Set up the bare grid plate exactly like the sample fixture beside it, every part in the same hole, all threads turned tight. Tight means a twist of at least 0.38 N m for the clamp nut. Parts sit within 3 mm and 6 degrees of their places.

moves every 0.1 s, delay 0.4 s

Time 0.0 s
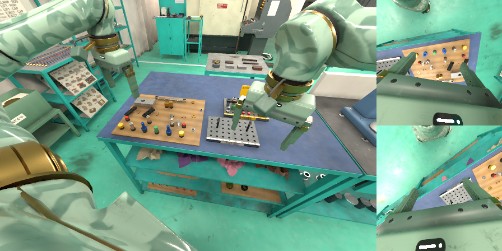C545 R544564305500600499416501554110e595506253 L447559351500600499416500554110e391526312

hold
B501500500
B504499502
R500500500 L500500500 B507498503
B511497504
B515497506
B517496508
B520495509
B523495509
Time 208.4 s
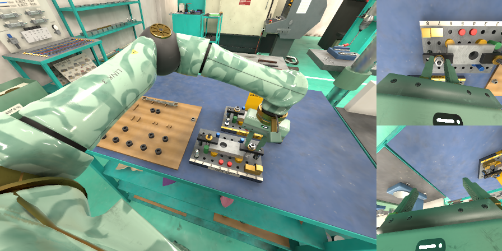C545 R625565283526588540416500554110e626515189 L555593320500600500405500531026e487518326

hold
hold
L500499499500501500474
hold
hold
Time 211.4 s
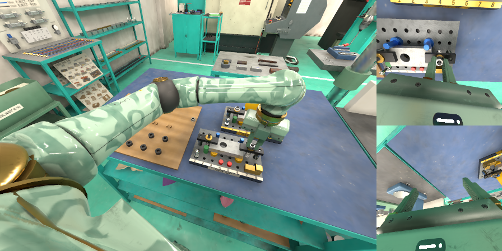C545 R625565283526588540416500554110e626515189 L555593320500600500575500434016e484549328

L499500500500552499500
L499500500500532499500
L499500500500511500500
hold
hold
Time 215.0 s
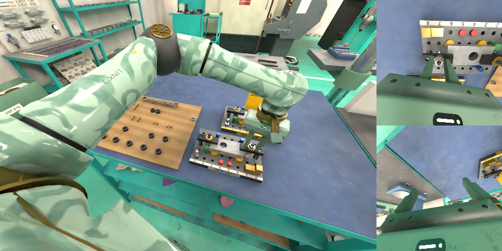C545 R625565283526588540416500554110e626515189 L555593320499600500404499528026e487517326

hold
hold
L499500499500501500474
hold
hold
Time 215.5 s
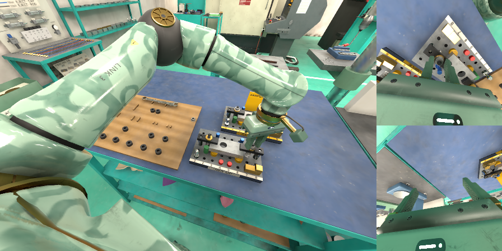C545 R625565283526588540416500554110e626515189 L555593320500600500402500478026e488514324

hold
L499499499500512500500
L499499499500534500500
L499499499500548500500
L499499499500553500500
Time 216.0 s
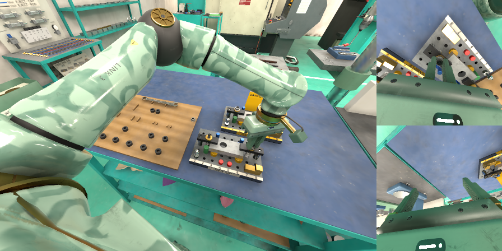C545 R625565283526588540416500554110e626515189 L555593320500600500402500479016e488514324

L499499500500554501500
L499499500500553501500
L499499500500552500500
L499499500500553500500
L499499500500553500500
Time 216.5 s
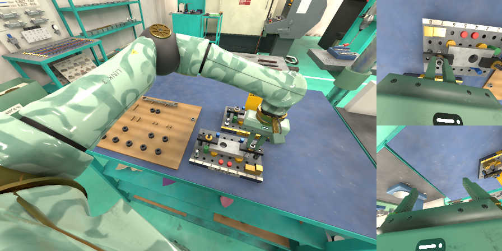C545 R625565283526588540416500554110e626515189 L555593319500600500420500560016e486522327

L499499500500553500500
L499499500500553500500
L499499500500553500500
L499499500500553500500
L499499500500553500500
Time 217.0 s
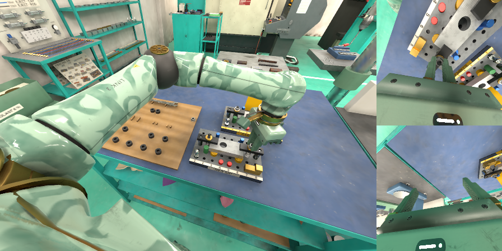C545 R625565283526588540416500554110e625515189 L555594320500600500509500600016e484531329

L499499500500553500500
L499499500501553500500
L499499500501553500500
L499499500500553500500
L499499500500547500500
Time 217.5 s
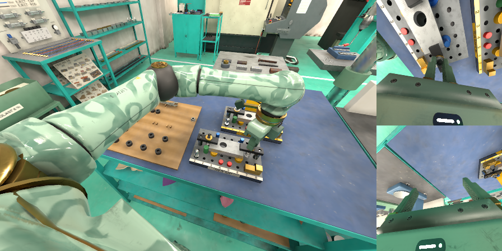C545 R625565283526588540416500554110e625515189 L555594320500600500590500544016e484540330

L499499500500534500500
L499499500500526500500
L499499500500524499500
L499499500500524499500
L499499500500524500500
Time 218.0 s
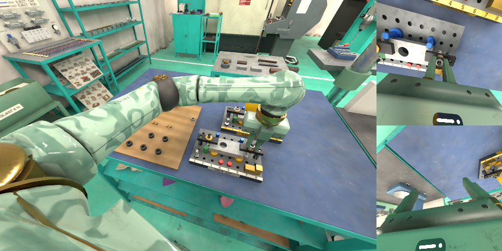C545 R625565283526588540416500554110e626515189 L555594320500600500591500459016e484547329

L499499500500524500500
L499499500500525500500
L499499500500525500500
L499499500501524500500
L499499499501519500500
